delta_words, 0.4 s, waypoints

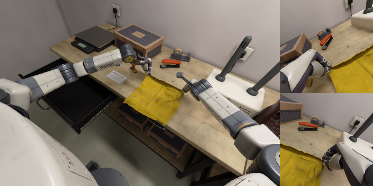R 270 551 476, -19 95 26, 61 -9 79, 0, tips 17 44 123, 23 54 126, 6 53 124, -10 43 56, -22 42 51. L 72 552 626, 24 97 -7, -60 9 -79, 0, tips 14 -40 125, 24 -48 125, 6 -49 126, -11 -43 56, -22 -42 51. Base. Camera 1510, 2 77 64, 100 -3 0

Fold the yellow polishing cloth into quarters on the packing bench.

R right 19 up 10 away 24 tipaway 0t500508497i499495498m500496497r500499501l500500500 L right 20 up 11 away 26 tipaway 0t502485494i497507497m499506497r501501501l501501501 B500500500
